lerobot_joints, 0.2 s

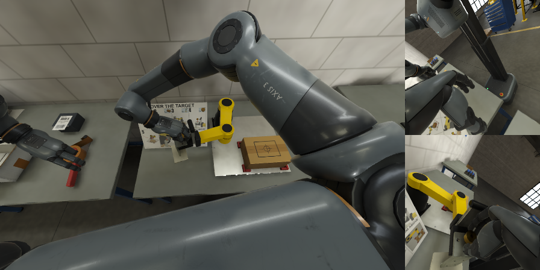R joints 105 10 -114 69 -62 100 0, 431 15 330, 1 -13 -99, -39 -92 11, 30, tips 17 23 124, 26 70 125, 6 69 124, -13 41 65. L joints 45 99 -59 100 135 -87 -114, 396 423 353, -2 -1 -100, 51 86 -2, 77, tips 17 0 124, 28 -93 125, 6 -93 125, -13 -41 66. Torso joints 823. Base. Head -13 58. Camera 116 -14 823, 52 -12 -85, -22 -98 0
{"right_j1.pos": 104.8, "right_j2.pos": 10.2, "right_j3.pos": -114.5, "right_j4.pos": 68.8, "right_j5.pos": -62.1, "right_j6.pos": 99.6, "right_j7.pos": 0.1, "right_grip.pos": 31, "right_thumb_x.pos": 16.8, "right_thumb_y.pos": 23.0, "right_thumb_z.pos": 123.9, "right_index_x.pos": 25.6, "right_index_y.pos": 70.3, "right_index_z.pos": 125.0, "right_middle_x.pos": 5.6, "right_middle_y.pos": 69.1, "right_middle_z.pos": 124.4, "right_ring_x.pos": -13.2, "right_ring_y.pos": 40.6, "right_ring_z.pos": 64.7, "left_j1.pos": 44.6, "left_j2.pos": 98.8, "left_j3.pos": -59.3, "left_j4.pos": 100.4, "left_j5.pos": 134.6, "left_j6.pos": -86.6, "left_j7.pos": -113.8, "left_grip.pos": 80, "left_thumb_x.pos": 17.0, "left_thumb_y.pos": 0.3, "left_thumb_z.pos": 123.6, "left_index_x.pos": 27.8, "left_index_y.pos": -93.2, "left_index_z.pos": 124.8, "left_middle_x.pos": 5.6, "left_middle_y.pos": -93.4, "left_middle_z.pos": 124.6, "left_ring_x.pos": -13.2, "left_ring_y.pos": -40.7, "left_ring_z.pos": 66.3, "t1.pos": 822.9, "forward.pos": 0.0, "left.pos": 0.0, "turn_left.pos": 0.0, "pan.pos": -12.6, "tilt.pos": 58.1}

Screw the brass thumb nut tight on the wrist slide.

{"right_j1.pos": 104.8, "right_j2.pos": 10.1, "right_j3.pos": -114.5, "right_j4.pos": 68.8, "right_j5.pos": -62.1, "right_j6.pos": 99.5, "right_j7.pos": 0.3, "right_grip.pos": 31, "right_thumb_x.pos": 16.9, "right_thumb_y.pos": 22.8, "right_thumb_z.pos": 123.9, "right_index_x.pos": 25.6, "right_index_y.pos": 70.6, "right_index_z.pos": 125.0, "right_middle_x.pos": 5.6, "right_middle_y.pos": 69.3, "right_middle_z.pos": 124.5, "right_ring_x.pos": -13.2, "right_ring_y.pos": 40.3, "right_ring_z.pos": 66.6, "left_j1.pos": 44.5, "left_j2.pos": 98.8, "left_j3.pos": -59.3, "left_j4.pos": 100.4, "left_j5.pos": 134.6, "left_j6.pos": -86.6, "left_j7.pos": -113.9, "left_grip.pos": 80, "left_thumb_x.pos": 16.9, "left_thumb_y.pos": 0.0, "left_thumb_z.pos": 123.6, "left_index_x.pos": 28.2, "left_index_y.pos": -94.0, "left_index_z.pos": 124.7, "left_middle_x.pos": 5.6, "left_middle_y.pos": -93.8, "left_middle_z.pos": 124.5, "left_ring_x.pos": -13.4, "left_ring_y.pos": -40.8, "left_ring_z.pos": 65.8, "t1.pos": 822.9, "forward.pos": 0.0, "left.pos": 0.0, "turn_left.pos": 0.0, "pan.pos": -12.6, "tilt.pos": 58.1}
